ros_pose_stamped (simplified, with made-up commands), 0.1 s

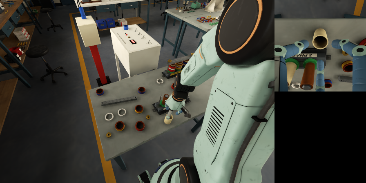R 271 -149 112, 0 0 -100, 50 87 0, 55, tips 0 -35 146, 31 18 146, -30 18 147. Base. Camera 43 178 709, 59 -27 -76, -42 -91 0
pose: {position: {x: 0.2712, y: -0.1490, z: 0.1115}, orientation: {x: -0.260, y: -0.966, z: -0.001, w: 0.001}}
gripper: {position: 0.0548}
thumb: {thumb_x: 0.0000, thumb_y: -0.0354, thumb_z: 0.1461}
index: {index_x: 0.0307, index_y: 0.0178, index_z: 0.1464}
middle: {middle_x: -0.0305, middle_y: 0.0177, middle_z: 0.1466}
base: {forward: 0.0000, left: 0.0000, turn_left: 0.000}

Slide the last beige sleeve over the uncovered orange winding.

pose: {position: {x: 0.2711, y: -0.1489, z: 0.0972}, orientation: {x: -0.260, y: -0.966, z: -0.001, w: 0.001}}
gripper: {position: 0.0552}
thumb: {thumb_x: 0.0000, thumb_y: -0.0358, thumb_z: 0.1461}
index: {index_x: 0.0312, index_y: 0.0175, index_z: 0.1464}
middle: {middle_x: -0.0311, middle_y: 0.0177, middle_z: 0.1466}
base: {forward: 0.0001, left: 0.0000, turn_left: 0.000}
